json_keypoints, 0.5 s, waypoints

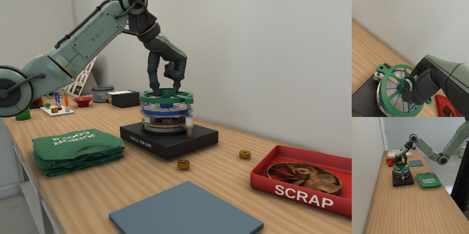R 649 -173 167, 0 1 -100, 98 -18 0, 31, tips 19 21 149, 19 89 150, 8 54 76, -13 51 67. Base. Camera 81 -676 269, 75 62 -24, 63 -77 -2
{"arm": {"points": [648.4, -173.9, 287.0, 623.8, -168.5, 166.9, 673.9, -177.9, 167.1], "thumb": [19.0, 21.4, 148.6], "index": [19.1, 88.9, 150.2], "middle": [7.8, 54.0, 75.6], "ring": [-13.5, 51.3, 67.4]}, "base": [0.0, 0.0, 0.000]}

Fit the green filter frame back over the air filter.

{"arm": {"points": [647.6, -174.8, 271.9, 631.5, -170.5, 151.7, 666.5, -177.1, 152.1], "thumb": [20.5, 34.6, 146.8], "index": [20.7, 76.1, 148.3], "middle": [7.8, 53.2, 76.3], "ring": [-13.4, 50.9, 67.6]}, "base": [0.1, 0.0, 0.000]}
